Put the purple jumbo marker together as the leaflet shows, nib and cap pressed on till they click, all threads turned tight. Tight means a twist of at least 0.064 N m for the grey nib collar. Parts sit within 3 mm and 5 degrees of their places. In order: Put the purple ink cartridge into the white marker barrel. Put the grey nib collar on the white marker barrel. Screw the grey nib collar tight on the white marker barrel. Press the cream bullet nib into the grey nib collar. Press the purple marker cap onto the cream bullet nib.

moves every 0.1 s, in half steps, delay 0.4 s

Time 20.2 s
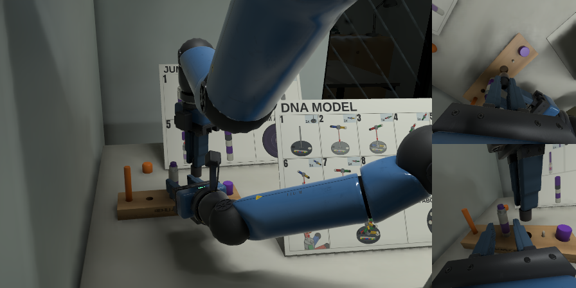C521 R481598452456514589589500545038e575551382 L491587458500600500573500432017e508531380

R495500509 L473482494500464500500
L465494493500464500500
L463500493500464500500
R502500500500498500475 L465500493500464500500
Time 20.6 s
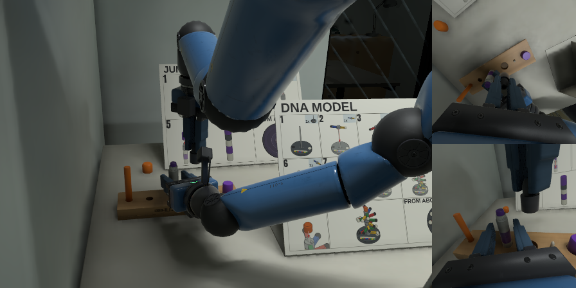C521 R478598457455514588589500545038e568547386 L490580458500600500589500455017e507530380

L473502494500470500500
L480504497500478500500
L490502499
hold
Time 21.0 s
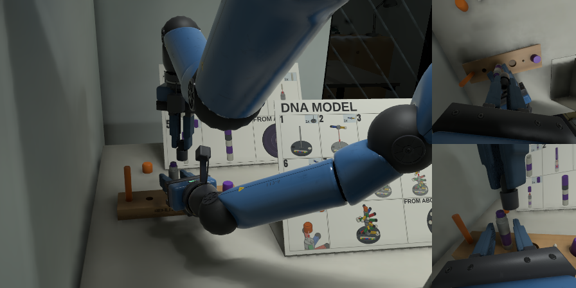C521 R478598458455514588589500546038e568547386 L482579456500600500598500482017e503530379

L500498500500500500500
hold
hold
R500500498500500502490
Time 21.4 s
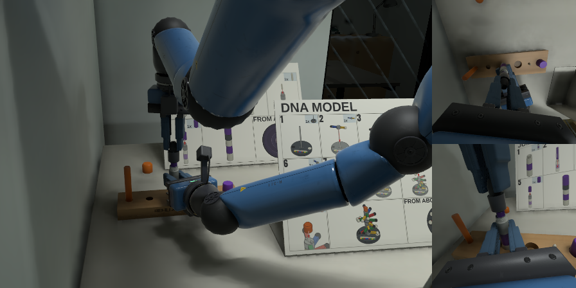C521 R478599458455514588589500546021e569547386 L479580456500600500600500492017e502529379

hold
hold
R500500500
hold
L500502500
